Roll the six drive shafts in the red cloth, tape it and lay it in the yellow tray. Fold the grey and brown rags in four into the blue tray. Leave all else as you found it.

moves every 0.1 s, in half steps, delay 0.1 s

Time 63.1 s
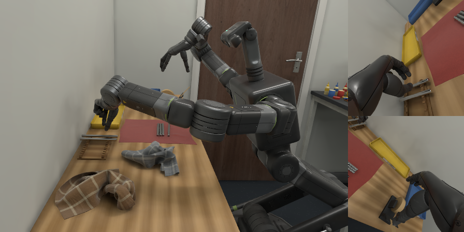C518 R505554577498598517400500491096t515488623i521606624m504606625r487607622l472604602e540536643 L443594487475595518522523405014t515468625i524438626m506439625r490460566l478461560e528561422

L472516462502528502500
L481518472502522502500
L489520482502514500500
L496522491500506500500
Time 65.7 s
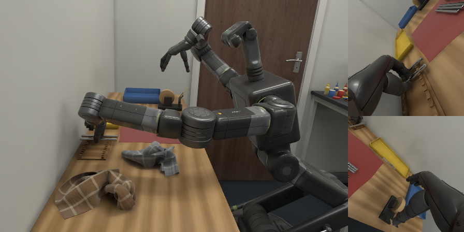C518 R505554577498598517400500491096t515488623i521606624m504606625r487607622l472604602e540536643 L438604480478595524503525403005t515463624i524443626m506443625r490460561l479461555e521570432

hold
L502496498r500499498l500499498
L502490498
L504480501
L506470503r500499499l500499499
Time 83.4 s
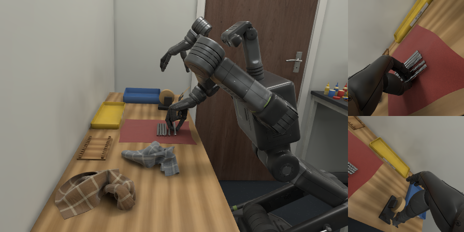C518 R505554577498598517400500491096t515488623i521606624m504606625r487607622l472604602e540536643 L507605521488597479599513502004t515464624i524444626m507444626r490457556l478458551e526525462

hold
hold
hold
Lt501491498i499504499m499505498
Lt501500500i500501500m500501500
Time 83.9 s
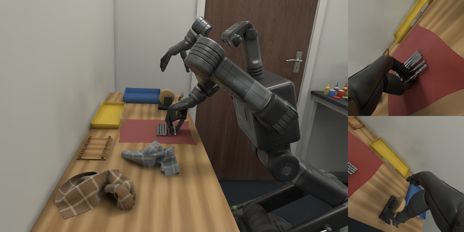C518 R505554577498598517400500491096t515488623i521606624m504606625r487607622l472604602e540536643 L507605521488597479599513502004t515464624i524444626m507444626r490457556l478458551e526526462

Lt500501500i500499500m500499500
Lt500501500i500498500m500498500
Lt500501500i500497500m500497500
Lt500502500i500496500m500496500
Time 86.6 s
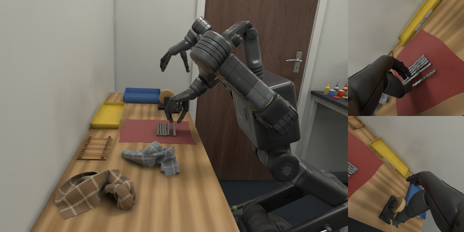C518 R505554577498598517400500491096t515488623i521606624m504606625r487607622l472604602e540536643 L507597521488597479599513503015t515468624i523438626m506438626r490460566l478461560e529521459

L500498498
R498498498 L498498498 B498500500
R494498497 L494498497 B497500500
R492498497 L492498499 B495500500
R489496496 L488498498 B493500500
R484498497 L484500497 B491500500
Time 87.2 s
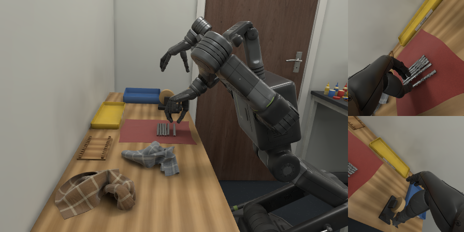C518 R504554577498598517400500491096t515488623i521606624m504606625r487607622l472604602e541536642 L507597521488597479599513502015t515468624i523438626m506438626r490460566l478461560e530521459

R482496497 L482498497 B490500500
R478498496 L478498496 B489500500
R476498496 L474498495 B487500500
R472498497 L472498497 B486500500
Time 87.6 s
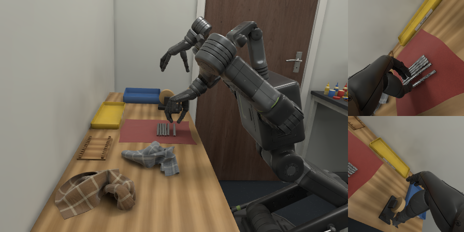C518 R504554577498598517400500491096t515488623i521606624m504606625r487607622l472604602e543536642 L507597521488597479599513503015t515468624i523438626m506438626r490460566l478461560e534523458

R472498497500500500500 L472496497 B485500500
R472498497e493498493 L470496497 B485500500
R469498494 L469500494 B484500499
R469496494 L468498496 B484500499
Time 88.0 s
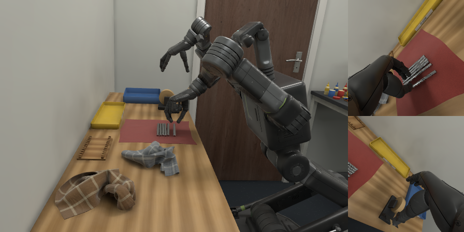C518 R504554577499598517400500491096t515488623i521606624m504606625r487607622l472604602e548537641 L507597521488597478599513502015t515468624i523438626m506438626r490460566l478461560e539525457

R468496496 L468498496e498504500 B483500500
R468498496 L466496496 B483500500
R468498496 L468496496500500502500 B484500500
R468498496 L468498496 B484500500
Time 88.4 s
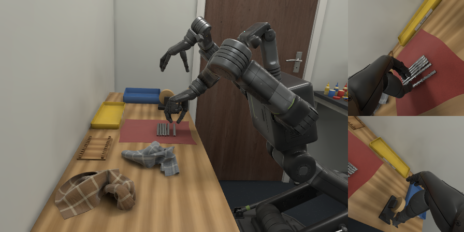C518 R504554577499598517400500491096t515488623i521606624m504606625r487607622l472604602e552537640 L507597521488597479599513502015t515468624i523438626m506438626r490460566l478461560e545526457

R470498495 L470500497 B484500500
R472498495 L472498495 B485500500
R474496495 L474496495 B487500500
R474498497 L474498495 B488500500
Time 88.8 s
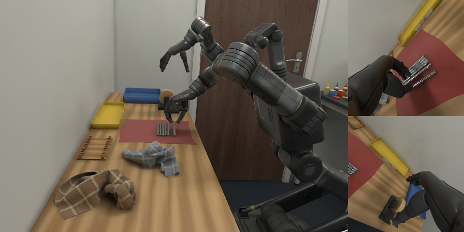C518 R504554577499598517400500491096t515488623i521606624m504606625r487607622l472604602e557537638 L507597521488597478599513502015t515468624i523438626m506438626r490460566l478461560e551528457

R476498498 L476500498 B488500500
R482498497 L480498496 B489500500
R489496496 L486496497 B491500500
R489496496 L488496498 B493500500
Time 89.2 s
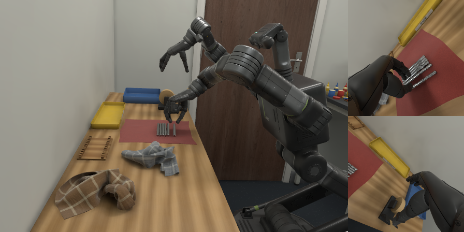C518 R504554577499598517400500491096t515488623i521606624m504606625r487607622l472604602e560537637 L506597521488597478599513502015t515468624i523438626m506438626r490460566l478461560e555529457

R488498498 L490500498 B495500500
L494498499 B497500500
R498498498 L498498498
hold
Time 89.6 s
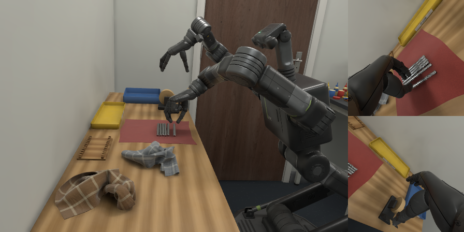C518 R504554577499598517400500491096t515488623i521606624m504606625r487607622l472604602e561537636 L506597521488597478599513502015t515468624i523438626m506438626r490460566l478461560e557530458

hold
L502496498
Le501496504
hold
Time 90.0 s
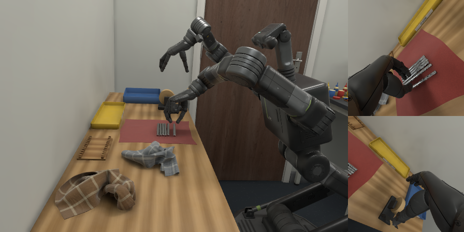C518 R504554577499598517400500491096t515488623i521606624m504606625r487607622l472604602e561537636 L506597521487597478599513502015t515468624i523438626m506438626r490460566l478461560e557530458

hold
hold
hold
hold
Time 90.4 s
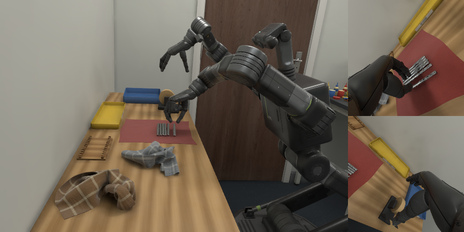C518 R504554577498598517400500492096t515488623i521606624m504606625r487607622l472604602e561537636 L506597521487597478599513502015t515468624i523438626m506438626r490460566l478461560e557529458

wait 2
Ri501500500r500489501l500498501
Ri502500500m501500500r500458494l502476507
Rm502500500r502436467l506446496
Ri502500500m502500500r503448447l507438468
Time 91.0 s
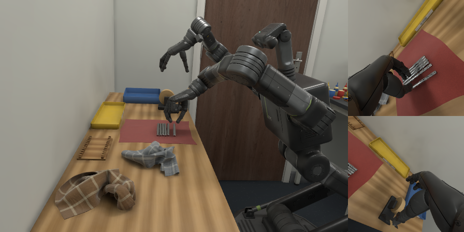C518 R504554577498598517400500492096t515488623i522605624m504606625r487579620l473590608e561537636 L506597521487597478599513502015t515468624i523438626m506438626r490460566l478461560e557529458

Rr502475456l504461454
Rl502488462
hold
Ri500498501r500501495l501501494 Li500499500m500499500
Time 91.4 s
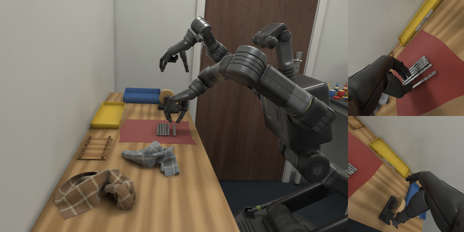C518 R504554577498598517400500492096t515488623i524605624m506606625r490539571l478539563e561537636 L506597521487597478599513502015t515468624i523438626m506438626r490460566l478461560e557529458

R503504494t500506501i500491501m500494500 L503498494t500506501i500494500m500494500
R506512487t500511501i500486501m500488500l500500499 L508500487502500500500
R513526474498500502500t500511501i500488500m500488500 L515502476504500499500
R519540461t500513500i500490499m500488500 L519504465505500497500t500502500
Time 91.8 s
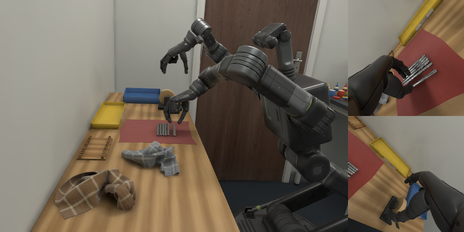C518 R504556575498599517400500492085t515496624i524594626m506598625r490540567l479539559e561537636 L507597519487597479599513503025t515473625i523433626m506433626r490460566l478461560e557529457

R523552451496502501500t500513500i500489500m500488500 L522504457505498497500
R524560445495502503500t500513500i500488500m500488500 L527506454507498495500
R525562444495500503500t500513500i500487500m500488500 L527506450507498495500e520504445
R525562444496500501500t500511500i500488500m500488500 L527508450507500495500e523506443
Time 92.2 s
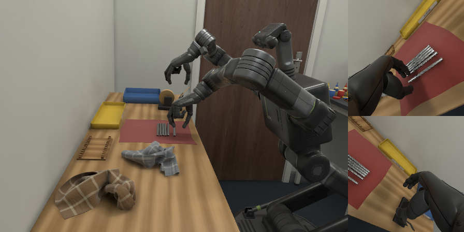C518 R509568565497599514400498492056t515511624i524580625m506583625r490540566l479539560e558540634 L512599511490598483599510504027t515474625i523432626m506432626r490460566l478461560e560530447

R527562444494502501500t500510500i500490500m500488500 L527506450507500495500e525508444
R527562444493502503500t500509500i500495500m500493500 L527506452507500495500
R524562447t500502500i500497500m500495500 L527506454507498497500
R521562453496500501500t500503500m500497500 L524506458505498497500
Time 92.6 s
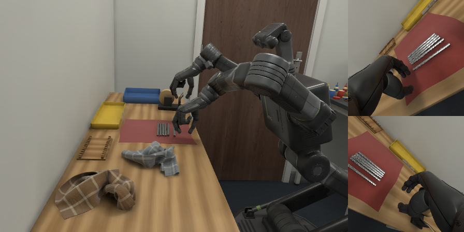C518 R514581554495599510400496493032t515523624i524569625m506571625r490540566l479539560e553543629 L517600501493599488600507505027t515474625i523432626m506432626r490460566l478461560e565532435

R519558465496500501500i500498500 L518504467505500497500
R514558478t501512497i499494498m500494498r500500498l500500498 L512502480
R508552489t500502500i500499500m500499500r500500499l501500500e489516492 L506500491
R505548497t500508498i500496499m500496498r500500498l500500499e491520494
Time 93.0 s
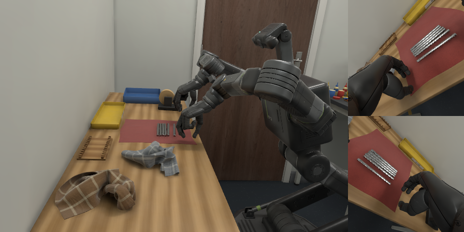C518 R517594547495599509400495494022t516529623i523565624m506566624r490540566l478539559e548547624 L520602495495599491600506505027t515474625i523432626m506432626r490460566l478461560e570534427

R504538501t499496501i500503501m500502501r500500501l500500501e494518499
R504528501l500500501 L502498500
R502512500i500503501
R502504500
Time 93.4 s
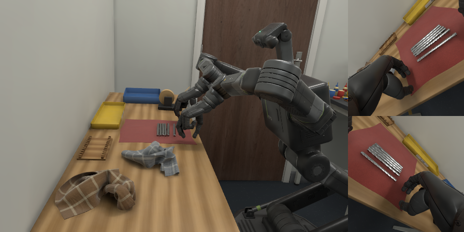C518 R517601547495600508400495494025t515527624i523567625m506567625r490540566l478539559e547550624 L520602495495599491600506505027t515474625i523432626m506432626r490460566l478461560e570534427

hold
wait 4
L502496502
hold
hold
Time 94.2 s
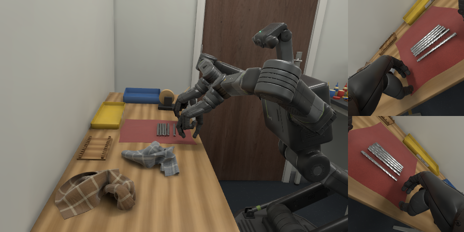C518 R517602547495600508400495494026t515526624i524568626m506567625r490540566l479539560e547551624 L520601495495599491600506505027t515474625i523432626m506432626r490460566l478461560e570534427

L502500500
R500500500 L502502500
R500504500 L502506498
R500510502500500502500 L500512498500498498500
R500514502 L500516498
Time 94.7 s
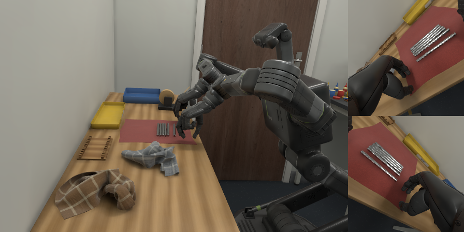C518 R517602547495599508400495494026t515526624i524568626m506567625r490540566l479539560e547551624 L520602495495599491600506505027t515474625i523432626m506432626r490460566l478461560e570535427

R500514502 L500514498
R502512502 L502510498
R502506500 L502506498
R502502500 L502504500
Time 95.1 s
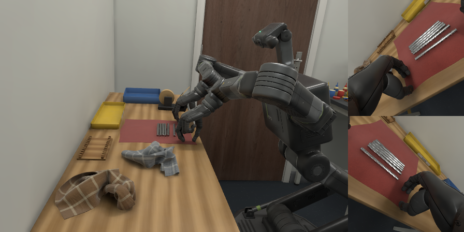C518 R517605547494599508400495494026t515526624i524568626m506567625r490540566l479539560e546553624 L520606495496600491600505506027t515474625i523432626m506432626r490460566l478461560e569536427

hold
hold
R500500500t500504501i500494500m500495500 L500502500t501494500i500506500m500506500
R498500500 L498502500
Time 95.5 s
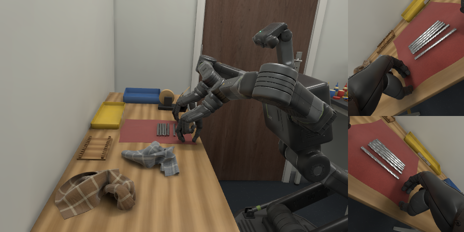C518 R517606547494599508400494494026t515526624i524567626m506567625r490540566l479539560e546553624 L520606495496600491600505506027t514474624i523433626m506432626r490460566l478461560e568537427

R496500499t501505500i500494500m500495500 L496504499i500506500m500506500
R494502499t501506500i500494500m500495500 L494504499t501494500i500507500m500506500
R494502501t501506500i500494500m500495500 L494504499t501494500i500506500m500506500
R494502501t501505500i500494500m500495500 L494504499t501493499i500507499m500506499
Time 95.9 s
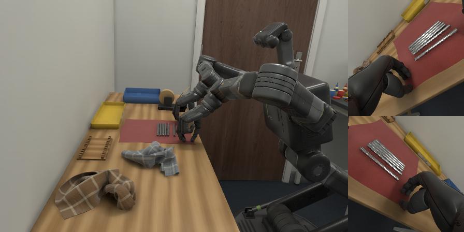C518 R516606547494599508400495493014t514531625i524559626m506561625r490540566l479539560e546553624 L519606495496600491600505506014t514470625i524441626m506441626r490460566l478461560e568537427

Rt500506500i500494500m500495500 L494504497t501492499i500507499m500507499e500498502
R496502499t500506500i500494500m500495500 L496504497t501492499i500506499m500506499
Rt500507499i500493499m500495500 Li500505500m500505500
Rt501507499i500493498m500495499 Lt501494500i500504500m500505500
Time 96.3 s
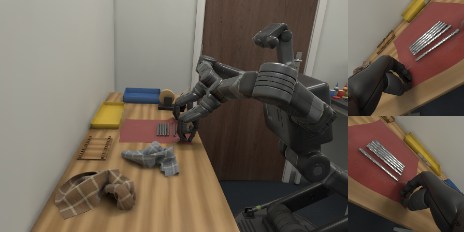C518 R515606547494599508400495494002t514537625i524553626m506554626r490540566l479539560e546554624 L518606495496600491600504506001t514464625i524449625m506448625r490460566l478461560e568536427

Rt501507500m500495500 Lt501494500i500504499m500505500
Rm500495500 Lt501494500
Rt501506500m500495500 Lt501492499
Rt501506498i499499500m500497499 Lt501491499
